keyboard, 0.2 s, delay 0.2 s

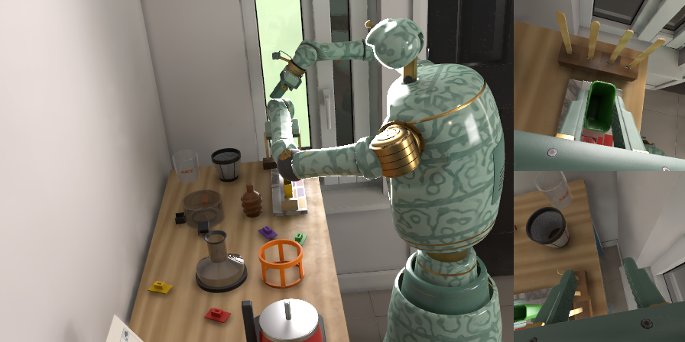R -23 804 2119, -65 76 0, -1 0 100, 57. L -2 907 1942, 0 83 56, 100 0 0, 27. Base. Camera 1040, -5 46 89, 99 10 0

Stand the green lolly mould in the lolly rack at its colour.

L> f13 x3
